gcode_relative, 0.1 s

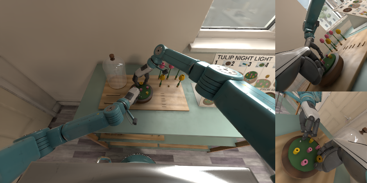R 569 -12 63, 0 0 -100, -15 99 0, 27, tips 15 26 125, 24 68 126, 6 68 125. L 477 7 54, 49 -24 -84, -76 35 -55, 0, tips 21 -44 80, 18 -43 122, 6 -43 74. Base. Camera 143 2 549, 59 1 -80, 2 -100 0

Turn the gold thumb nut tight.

T1 G91 G1 X0.1 Y0.4 Z-0.2 A0.0 B0.0 C-0.7 S18.0
T1 M100 (thumb) 0.0 1.0 0.0
T1 M100 (index) 0.0 -1.5 0.0
T1 M100 (middle) 0.0 -2.0 0.5
